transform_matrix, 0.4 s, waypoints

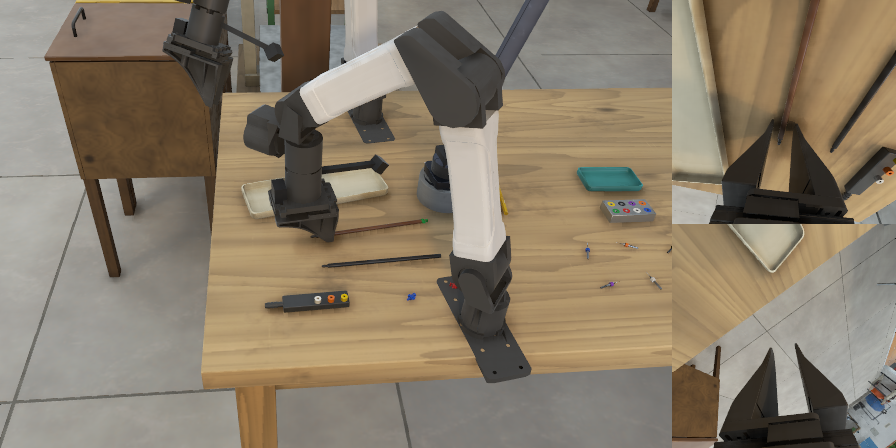R 396 -157 157, 34 22 -91, 39 85 35, 28. L 238 65 12, 0 -1 -100, -1 100 -1, 26. Camera 452 842 708, -21 -73 -64, -97 25 4
right matrix: -0.855 0.393 0.339 0.396 0.479 0.849 0.225 -0.157 -0.200 0.354 -0.914 0.157; gripper: 0.028
left matrix: -1.000 -0.009 0.001 0.238 -0.009 1.000 -0.009 0.065 0.000 -0.009 -1.000 0.012; gripper: 0.026

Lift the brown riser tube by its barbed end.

right matrix: -0.856 0.391 0.339 0.396 0.478 0.849 0.224 -0.157 -0.200 0.354 -0.914 0.157
left matrix: -1.000 -0.008 0.001 0.238 -0.008 1.000 0.001 0.067 -0.001 0.001 -1.000 0.012; gripper: 0.000
